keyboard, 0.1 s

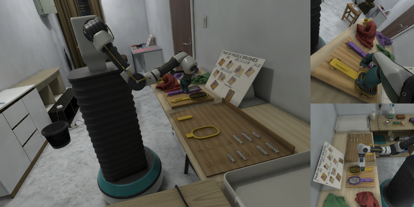R 143 439 1075, 7 100 1, -18 1 98, 43, tips 15 18 125, 24 76 126, 6 76 125, -10 40 66, -21 39 60. Base. Camera 525, -6 42 90, 99 14 0

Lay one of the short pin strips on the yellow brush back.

> r1 x1
